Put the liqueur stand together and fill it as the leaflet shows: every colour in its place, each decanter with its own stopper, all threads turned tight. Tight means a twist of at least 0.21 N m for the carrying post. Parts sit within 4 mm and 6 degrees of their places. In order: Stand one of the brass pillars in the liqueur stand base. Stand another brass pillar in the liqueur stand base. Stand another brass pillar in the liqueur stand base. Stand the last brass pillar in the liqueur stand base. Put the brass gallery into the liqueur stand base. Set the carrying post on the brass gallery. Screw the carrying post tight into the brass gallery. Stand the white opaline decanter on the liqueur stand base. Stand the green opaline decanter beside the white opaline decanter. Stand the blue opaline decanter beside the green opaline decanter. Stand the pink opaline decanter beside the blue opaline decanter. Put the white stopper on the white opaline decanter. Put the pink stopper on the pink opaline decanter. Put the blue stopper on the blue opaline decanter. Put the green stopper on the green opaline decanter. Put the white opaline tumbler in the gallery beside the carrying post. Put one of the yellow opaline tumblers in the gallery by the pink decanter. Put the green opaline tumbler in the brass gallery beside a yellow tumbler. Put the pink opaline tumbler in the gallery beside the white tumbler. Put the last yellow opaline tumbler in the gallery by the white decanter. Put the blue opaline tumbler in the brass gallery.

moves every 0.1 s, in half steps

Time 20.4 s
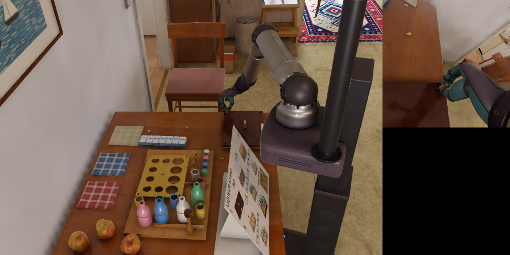C537 R526784670500600500418500557004t516537624i523556625m506554624r490543556l478541551e561659610

Rt501508498m500499500
hold
Rt501507498
R502498498t500503499i500497499
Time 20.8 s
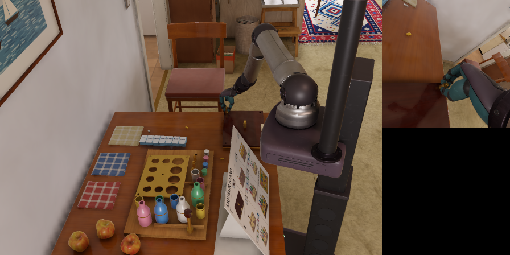C537 R526784670500600500418500557004t516537624i523556625m506554624r490543556l478541551e561659610

Rt500500499i500501500m500501500
R502494498t500498500i500503500m500503500
R500490498t500496500i500505500m500505500
R495478490500502500500t500491500i500509500m500512500r500499502l500499501
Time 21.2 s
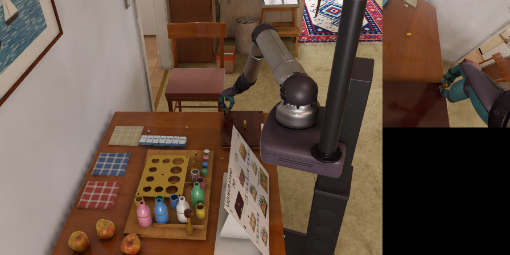C537 R527784670500600500418500557009t515534624i524559625m506557624r490543556l478541551e561659610

R486462477500504500500t500491500i500508500r500499504l500499503
R470454453500508500500t500494500r500497505l501497504
R450458426500510500500m501502501r500499506l501499505
R441470407500512500500
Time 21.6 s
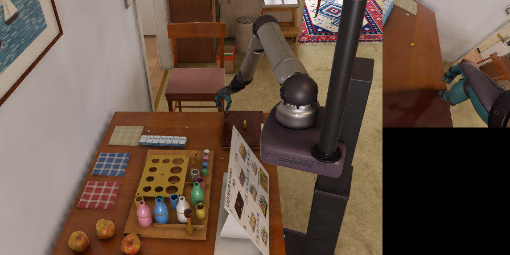C537 R522777663500600500420499560026t515526624i524567625m506567625r490540561l479539555e562650608

R442480401498512500500r500501503l500500502e454448474
R447486404498512500500r500500502l500500502
R444490399500514500500r500500502
R440492391500516500500l500500502
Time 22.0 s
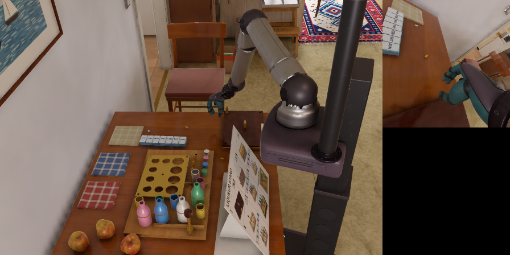C537 R510775644499600499425500567026t515526624i524567625m506567625r490541565l478539558e550641602

R439494381500518500500r500500501
R442494377500518498500
R446496373500518498500
R448498373502518498500
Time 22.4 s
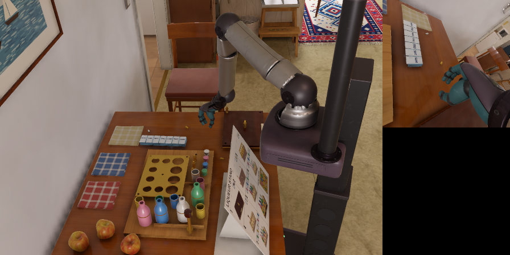C537 R501774625500600499432500573026t515526624i524567625m506567625r490541566l478539559e526637586

R452500372502518500500
R452502370500518500500
R456502368500518500500
R460504370500518498500
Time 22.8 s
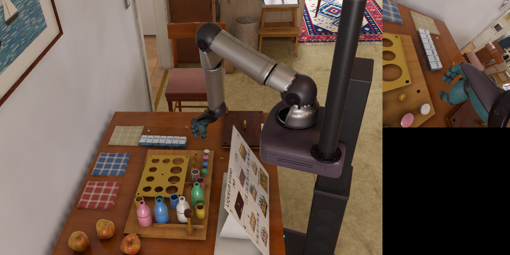C537 R492774603499600500440500580026t515526624i524567625m506567625r490541566l478539559e509637565

R467506379500516498500
R472508393500514500500
R480512418500510500500e466516403
R487518441500508500500
